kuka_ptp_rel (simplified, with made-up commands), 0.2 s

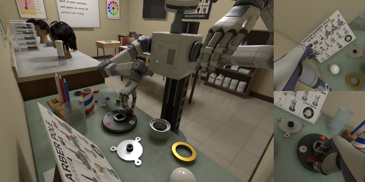R joints 58 22 -75 123 24 -99 99, 468 18 67, 7 26 -96, 98 -18 2, 15, tips 15 32 125, 24 62 125, 6 62 125, -10 42 57, -22 41 51. L joints 110 68 -70 99 90 -91 20, 520 360 383, 0 0 -100, -98 20 0, 96, tips 15 12 123, 21 -106 124, 4 -106 125, -13 -107 122, -28 -104 102. Torso joints 572. Base. Camera 932 446 470, -69 -58 -44, -66 75 5

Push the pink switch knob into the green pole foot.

R: PTP_REL {A1 1.49, A2 -0.26, A3 0.82, A4 0.49, A5 1.83, A6 -1.19, A7 0.06}
R: GRIP(20.5)
R: SET_thumb({thumb_x 0.0, thumb_y 1.3, thumb_z 0.0})
R: SET_ring({ring_x 0.0, ring_y -1.0, ring_z 4.0})
R: SET_little({little_x 0.9, little_y -2.0, little_z 3.5})
